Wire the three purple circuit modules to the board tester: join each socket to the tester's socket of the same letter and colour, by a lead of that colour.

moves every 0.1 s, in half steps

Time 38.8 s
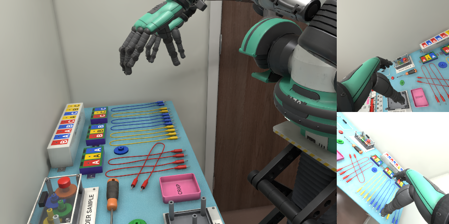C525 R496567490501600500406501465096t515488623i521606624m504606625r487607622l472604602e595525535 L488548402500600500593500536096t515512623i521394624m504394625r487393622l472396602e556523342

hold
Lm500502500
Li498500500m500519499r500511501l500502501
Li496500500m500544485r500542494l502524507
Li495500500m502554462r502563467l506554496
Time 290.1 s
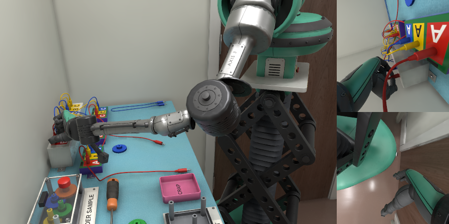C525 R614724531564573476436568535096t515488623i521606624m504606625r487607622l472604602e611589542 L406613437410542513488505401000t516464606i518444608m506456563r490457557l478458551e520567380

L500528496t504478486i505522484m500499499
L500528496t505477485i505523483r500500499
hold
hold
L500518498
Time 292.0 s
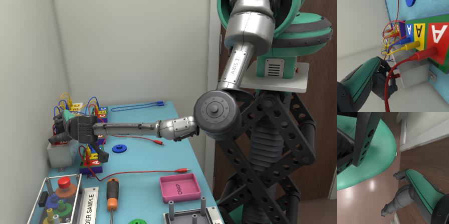C525 R614724531564573476436568535096t515488623i521606624m504606625r487607622l472604602e611589542 L406612437410543513488505401000t517464606i519444609m506455562r490457556l478458551e524575387

L500500498t500509511i497490510m500501506r500502503l500501503e505508512
Lt499525515i496472514m500501510r500504507l500501505
Lt498530513i496471511m500499507r500502505l501502507
Lt498522506i498475504m500500506r500500504
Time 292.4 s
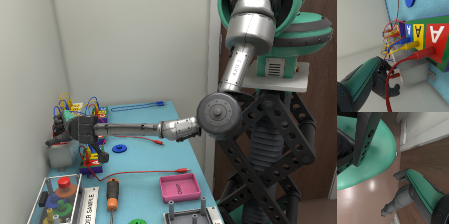C525 R614724530564573476436568535096t515488623i521606624m504606625r487607622l472604602e611589541 L407612436410543512489505401029t516486622i516428622m506456571r490460562l478460556e525575388

Li498476501m500501503r500500502l501501503
L509492509i499475499r500500502
L525482512500500498500i499474498r500500502
L542466525499496488500i499473497r500500502
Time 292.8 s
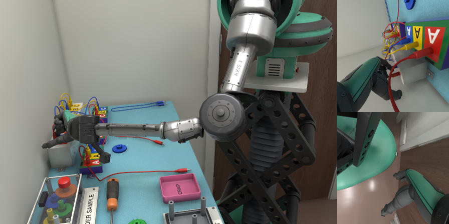C525 R614724530564573476436568536096t515488623i521606624m504606625r487607622l472604602e611589541 L408611435411543512489504401042t515496623i516420624m506457574r490460564l479461559e527575386

L557452542498494476500i498473497
L560454556498494470500i499488498
L558464564500494470500i499501500e471430450
L556472566500494468500i500507501e479468483
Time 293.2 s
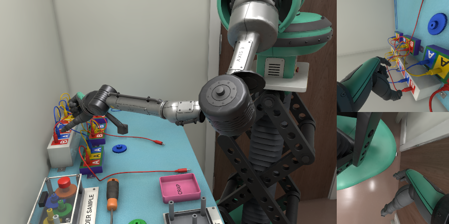C525 R614724531564573476436568536096t515488623i521606624m504606625r487607622l472604602e611589542 L421603446420559508494504400054t515496623i514397622m506457574r490460566l479461559e525561372

L563474582498492462500i500508501e485512517
L573476603499488456500t499500500i501507501e481542547
L577478615497486454500i501505501e468550566
L579486617497486452500i501505501e459548581
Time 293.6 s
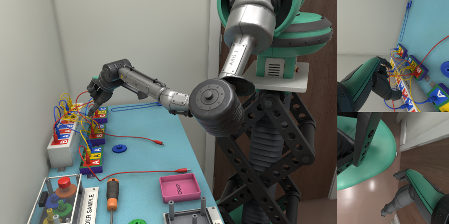C525 R614724530564573476436568535096t515488623i521606624m504606625r487607622l472604602e611589542 L436599466440580501502503400049t514496623i515407624m506457574r490460566l479461559e520567380

L576494619497488450500e454546595
L576502619497488450500i500502500e457540607
L574508619497488450500e462534614
L574512619497490450500t501500500e470526616
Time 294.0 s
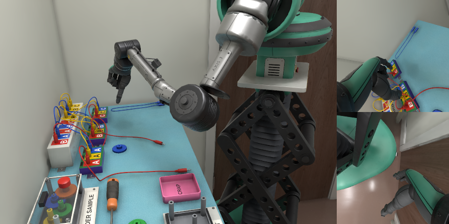C525 R614724531564573476436568536096t515488623i521606624m504606625r487607622l472604602e611589542 L451600487468595495511499401047t514496623i515411624m506457574r490460566l479461559e511575402

L574522619497490450500
L574526617497488452500
L573536615497488452500
L571544615497490452500
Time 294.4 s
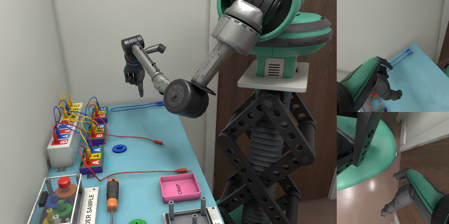C525 R614724531564573476436568535096t515488623i521606624m504606625r487607622l472604602e611589542 L470606515509599491518490402047t515496623i515411624m506457574r490460566l479461559e509579426

L565554606497490454500e489486581
L558560594499490458500e472472556
L540564567498490464500e481476543
L525562544500492472500
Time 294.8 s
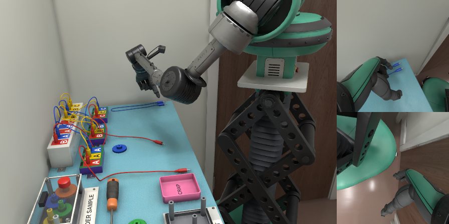C525 R614724531564573476436568535096t515488623i521606624m504606625r487607622l472604602e611589542 L483618535539591490520481404047t515496623i515411624m506457574r490460566l479461559e505574441

L515552523501494482500
L507538509503496490500
L500522502
L498508500
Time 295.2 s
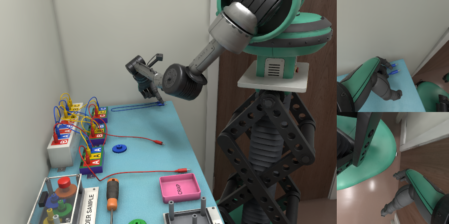C525 R614724531564573476436568535096t515488623i521606624m504606625r487607622l472604602e611589542 L486626538548587492521479404047t515496623i515411624m506457574r490460566l479461559e507574446

L498500500500500500500
hold
hold
hold
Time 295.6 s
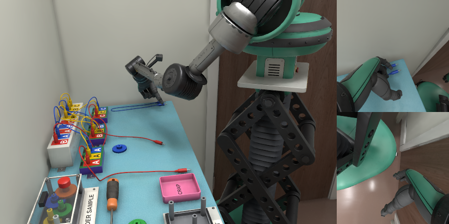C525 R614724531564573476436568535096t515488623i521606624m504606625r487607622l472604602e611589542 L486626538548587492521479404047t515496623i515411624m506457574r490460566l479461559e507574446

L500512500
L498522500
L500526500
L500520500
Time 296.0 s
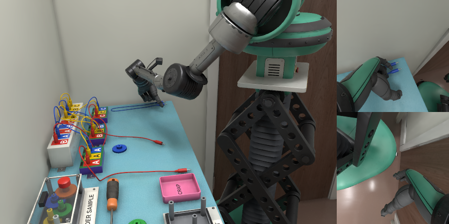C525 R614724531564573476436568535096t515488623i521606624m504606625r487607622l472604602e611589542 L485630538548587492521479404047t515496623i515411624m506457574r490460566l479461559e508574447

L502512494
L503502488
L503502480
L503502478
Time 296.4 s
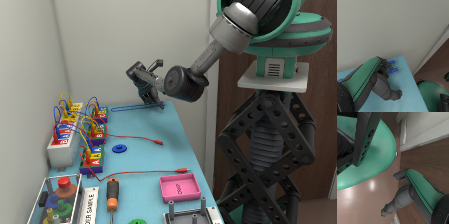C525 R614724531564573476436568535096t515488623i521606624m504606625r487607622l472604602e611589542 L486631536548587492521479404047t515496623i515410624m506457574r490460566l479461559e508575445

L503500484
hold
Li499501500
hold
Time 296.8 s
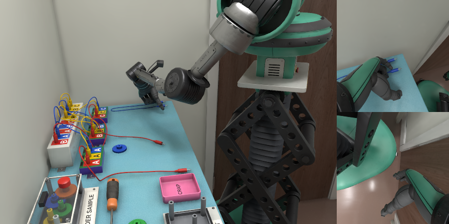C525 R614724531564573476436568535096t515488623i521606624m504606625r487607622l472604602e611589542 L486631534548587492521479404047t515496623i515411624m506457574r490460566l479461559e509576443

L500502502t500499498i499503496
L500506506t500495493i500505493
L499510512t500496493i500504493
L501510514t500496492i500504492
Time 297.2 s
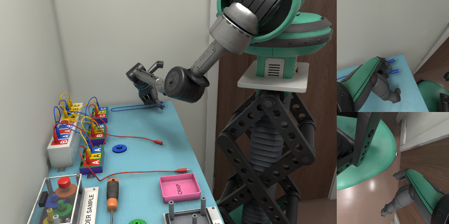C525 R614724530564573476436568535096t515488623i521606624m504606625r487607622l472604602e611589542 L486633536548587492521479404040t515491616i515416616m506457574r490460566l479461559e509576444

L501510512t500495491i500504492
L501512508504500502500t501494492i501504493
L501512508510500503500t501494494i501504496
L502510506512500503500t501495497i501505498
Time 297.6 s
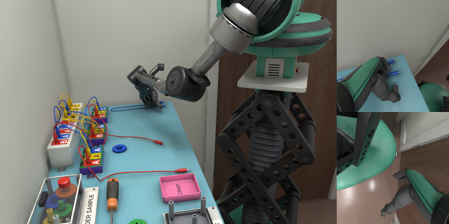C525 R614724531564573476436568535096t515488623i521606624m504606625r487607622l472604602e611589542 L487635538547588495521483404029t516484607i516422608m506457574r490460566l479461559e510576446

L499508508512500503500t501496499
L499506508512500503500t501495500i501505500
L499506508512500501500i500505500
L500506506510500503500t500497500i500505500
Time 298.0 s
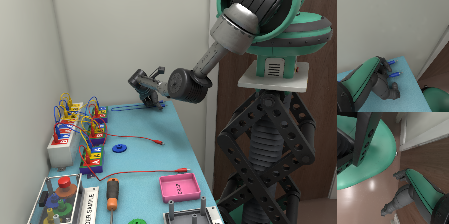C525 R614724531564573476436568535096t515488623i521606624m504606625r487607622l472604602e611589542 L486637540546589502521492403021t517478607i517429608m506457574r490460566l479461559e511577445

L500506506510500503500t500498500i501505500
L499506508512500503500i501505500
L500506506512500503500t500497499i500505500
L502504504t500496500i500504501
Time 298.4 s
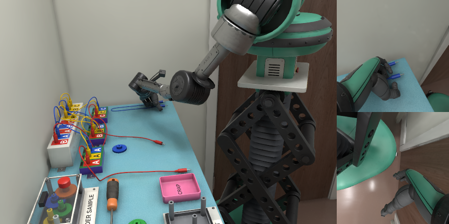C525 R614724531564573476436568535096t515488623i521606624m504606625r487607622l472604602e611589542 L486637541544589509521500402015t518476606i518435607m506457574r490460566l479461559e513578445

Li500505500
Lt500496500i501505500
L500504500t500496500i501505500
Lt500496500i501505500
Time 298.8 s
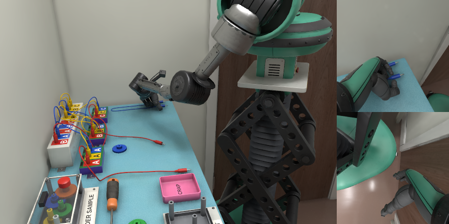C525 R614724530564573476436568535096t515488623i521606624m504606625r487607622l472604602e611589542 L486637542544589509521500402008t518471606i519441608m506457574r490460566l479461559e513579445

Lt499496500i500505500
Lt499496500i500505500
Lt499496500i500505500
Lt500499500i500501500
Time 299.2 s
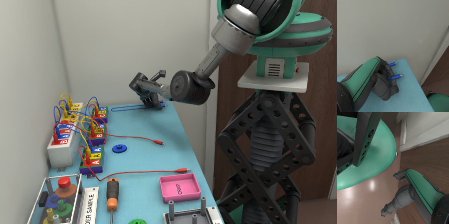C525 R614724530564573476436568535096t515488623i521606624m504606625r487607622l472604602e611589542 L486637542544589510521500402002t518468606i519445608m506457574r490460566l479461559e513579445

Lt500497499i501503498m500500499r500500499l500500499
Lt500495497i501505496m500500497r500500497l500500497
Lt500495497i501506496
Lm500500497r500500497l501500497
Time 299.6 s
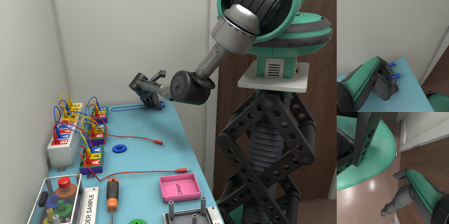C525 R614724531564573476436568535096t515488623i521606624m504606625r487607622l472604602e611589542 L486637542544589510521500402000t518466606i519445607m506457571r490460563l479461556e513579445

L500492498i501506497m500500497r500500497
L500478498498498502500m500500497r500500497l501499498
L496458496495498510500t500498498i501505497m500500497r500500497l500500498
L491442487493496520500t500500499i501503498m500500497l500500498
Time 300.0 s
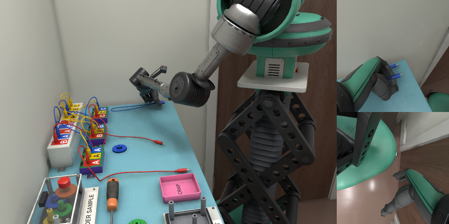C525 R614724531564573476436568535096t515488623i521606624m504606625r487607622l472604602e611589542 L485632541539592508522499403000t518466606i519444608m507457567r490460559l479460554e512579442

L479430477490494529500i501504498m500500497r500499498l500499498
L468424464488494537500t500498499i501505498m500500497e469488448
L453426453485494543500i501506497m500499498r499499498l500499499e461480447
L442434442483492547500t500496498m500499498r499499499l500499499
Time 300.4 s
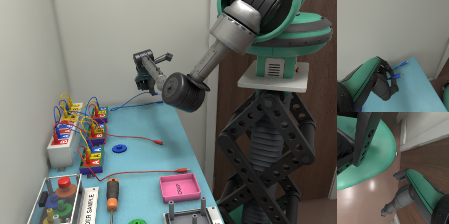C525 R614724530564573476436568535096t515488623i521606624m504606625r487607622l472604602e611589542 L476617532511599500528497404001t518466606i519445608m507456564r490459557l479459552e507577432

L436444436483492549500i501506496m500499499r500499499
L430454431483492549500t500494497i501508496m500499499r500499499l500499499
L426464429483492549500r500499499
L426472429483492547500r500499499
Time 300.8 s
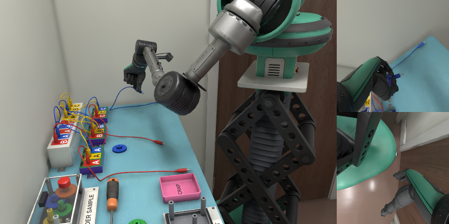C525 R614724531564573476436568535096t515488623i521606624m504606625r487607622l472604602e611589542 L462608519480598490534497406001t518466606i519445608m507455563r490458556l478458551e502574421

L425480427483492547500
L423486427483492549500
L423494425481492549500t500495497r499499500
L423502427483492549500t500494497
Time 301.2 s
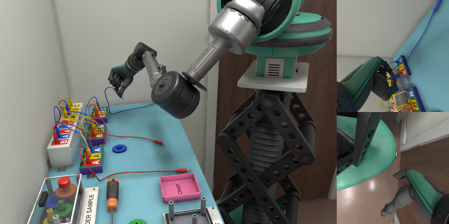C525 R614724531564573476436568535096t515488623i521606624m504606625r487607622l472604602e611589542 L443604501446580475541499409001t518466606i519445608m507455563r490457556l478458551e501571411

L421512427483492549500t500495498
L422522431483492549500t500494497
L432534439485492545500
L445546452487492539500e512510495
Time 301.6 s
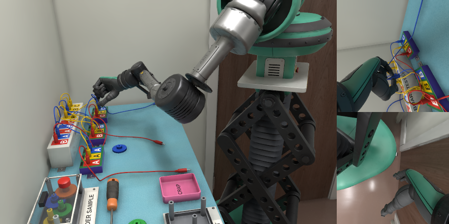C525 R614724531564573476436568535096t515488623i521606624m504606625r487607622l472604602e611589542 L427609487425555463546503411001t518466606i519445608m507455563r490457556l478458551e504571405

L466550472490494529500
L483546487493498522500
L496536496495500512500
L500524498498500506500t500496497i501506497
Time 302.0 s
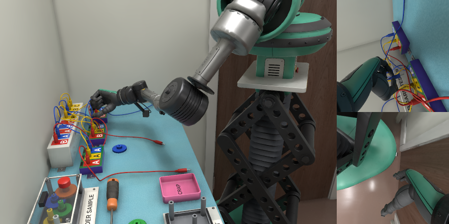C525 R614724531564573476436568535096t515488623i521606624m504606625r487607622l472604602e611589542 L423617484419543459547505412001t518466606i519445608m507455563r490457556l478458551e506574407

L500512500t500497498i501505498m500500501
Lm500501502r500500501l500501501
Lr500501502l501501502
Lm500501502
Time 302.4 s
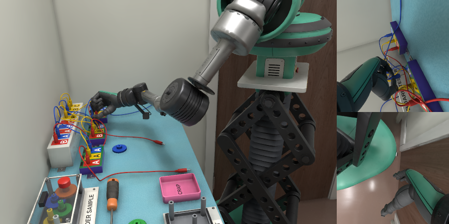C525 R614724531564573476436568535096t515488623i521606624m504606625r487607622l472604602e611589542 L423618484419542459547505412001t518466606i519445608m507456565r490458558l478459552e506574408

hold
hold
L502506500
L502510502
L502512502
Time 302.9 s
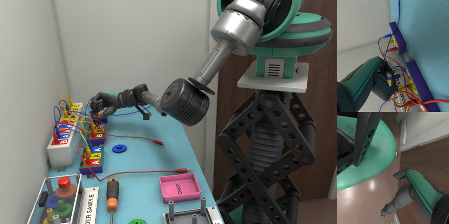C525 R614724531564573476436568535096t515488623i521606624m504606625r487607622l472604602e611589542 L423619484419542459547505412001t518466606i519445608m507456565r490458558l479459553e507574408

L500508500
L500510500
L500510500
hold
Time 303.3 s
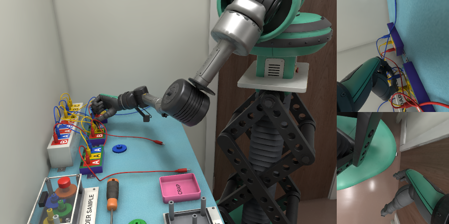C525 R614724531564573476436568535096t515488623i521606624m504606625r487607622l472604602e611589542 L423621484419542459547505412001t518466606i519445608m507456565r490458558l479459553e507575409

L502502500
hold
L500500500
hold
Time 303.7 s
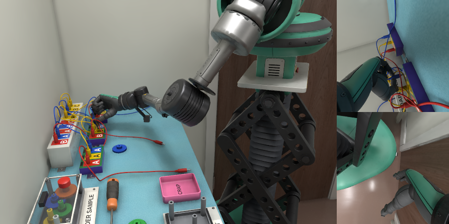C525 R614724531564573476436568535096t515488623i521606624m504606625r487607622l472604602e611589542 L423621484419542459547505412001t518466606i519445608m507456565r490458558l479459553e507575409

hold
L500506498t500494497i501508496m500500501r500500501l500500501
L502514498t500490495i502511494
L502520498t501489494i503513493m500499499r500499499l500500499
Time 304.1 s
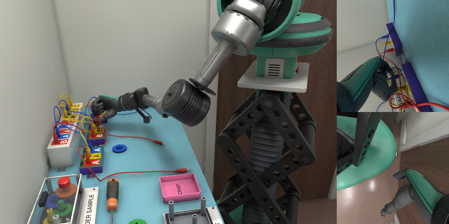C525 R614724531564573476436568535096t515488623i521606624m504606625r487607622l472604602e611589542 L423622484419542459547506412000t517466606i519445608m507456566r490458559l478459553e507575409

L502522498t502486493i503515491m500499498r500499498
L500522496t503484491i504517489m500499498r500499498
L502526496t503482489i504519487m500500498r500500498l500499499
L502532496t504480487i505521485
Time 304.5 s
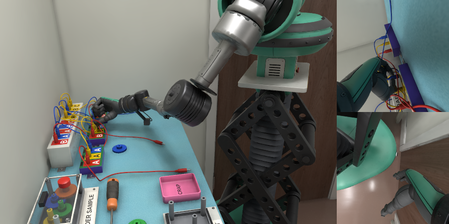C525 R614724530564573476436568535096t515488623i521606624m504606625r487607622l472604602e611589542 L423624484419542459547506412000t515465606i519445609m507455563r490457556l478458551e508576410

L502534494t505478486i505523483m500500499
L502528496t506477485i506524481
hold
hold
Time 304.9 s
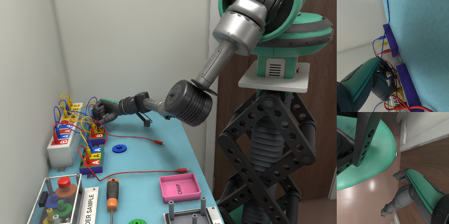C525 R614724530564573476436568535096t515488623i521606624m504606625r487607622l472604602e611589542 L423626484419542459547506412000t514464605i518445609m507455563r490457556l478458551e508576411

L502524496
L502520496
L502512498
L502504498
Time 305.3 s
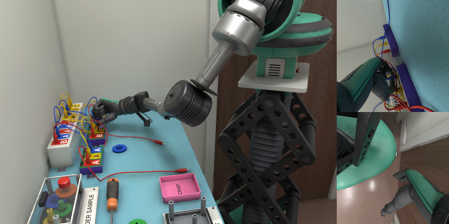C525 R614724531564573476436568535096t515488623i521606624m504606625r487607622l472604602e611589542 L423626484419542459547506412000t514464606i518445609m507455563r490457556l478458551e508576410

L500498498
L500496500
hold
L502498500t505478485i506523482r500499499
Lt504482489i504520486m500499499l500500499
Lt504486493i504516490m500499498r500499498
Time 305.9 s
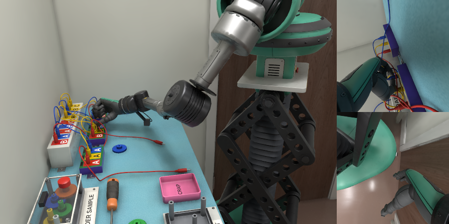C525 R614724531564573476436568535096t515488623i521606624m504606625r487607622l472604602e611589542 L423625484419542459547505412000t516465606i519445609m507455562r490457556l478458551e508576410

Lt503487493i503514491m500500499r500500499
Lt502494497i501505495m500501505r500502503l501502503
Lt502502500i500495498m500500508r500502506l501503507
Lt502505502i499492499m500500508r500502509l501502508
